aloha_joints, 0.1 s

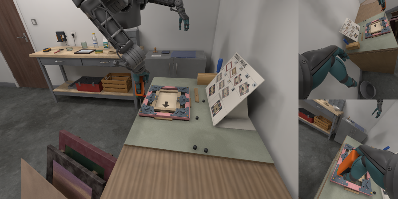R joints 27 111 -80 114 146 -48 -121, 196 -462 1029, -7 3 -100, 10 100 2, 36, tips 11 21 124, 24 70 125, 6 72 125, -10 44 56. L joints 61 106 -71 122 120 -50 -51, 379 399 1196, 1 0 -100, -57 82 -1, 80, tips 14 0 125, 23 -94 126, 6 -94 125, -10 -40 66. Torso joints 550. Base. Camera 409 -1156 1392, -20 83 -52, 98 21 -5
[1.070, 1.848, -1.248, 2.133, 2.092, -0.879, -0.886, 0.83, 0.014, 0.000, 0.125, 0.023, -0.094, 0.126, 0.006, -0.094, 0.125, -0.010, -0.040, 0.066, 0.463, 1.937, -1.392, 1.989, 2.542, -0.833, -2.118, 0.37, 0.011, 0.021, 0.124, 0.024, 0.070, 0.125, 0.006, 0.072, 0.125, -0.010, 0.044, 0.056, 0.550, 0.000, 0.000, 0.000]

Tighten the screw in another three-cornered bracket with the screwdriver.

[1.071, 1.849, -1.247, 2.133, 2.093, -0.881, -0.887, 0.83, 0.014, 0.000, 0.125, 0.023, -0.095, 0.126, 0.006, -0.094, 0.125, -0.010, -0.040, 0.065, 0.462, 1.931, -1.399, 1.988, 2.544, -0.821, -2.120, 0.21, 0.020, 0.055, 0.113, 0.021, 0.053, 0.120, 0.005, 0.054, 0.119, -0.010, 0.043, 0.056, 0.550, 0.000, 0.000, 0.000]
